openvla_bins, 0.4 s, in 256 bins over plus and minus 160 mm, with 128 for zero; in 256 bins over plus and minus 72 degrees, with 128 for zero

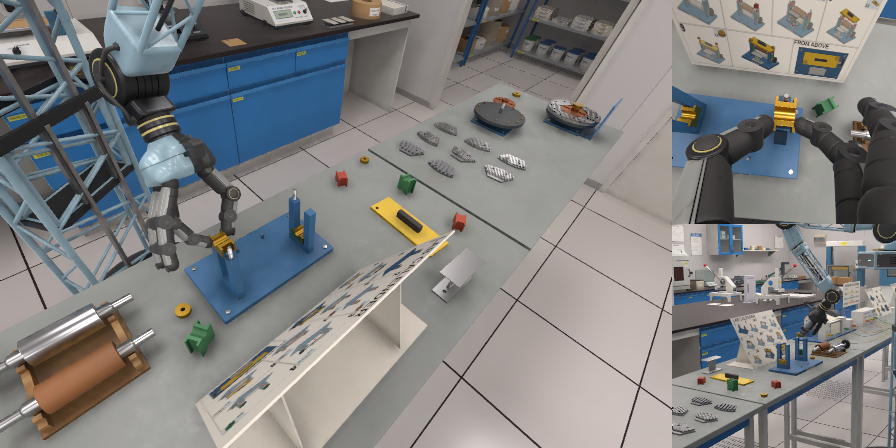R -219 14 588, 37 89 28, -66 46 -60, 21, tips 0 -24 175, 30 94 176, 0 21 177, -30 95 176. Camera 626, 9 -69 -71

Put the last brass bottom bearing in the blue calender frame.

127 131 133 125 131 128 10 128 128 128 128 128 128 128 128 128 128 128 128
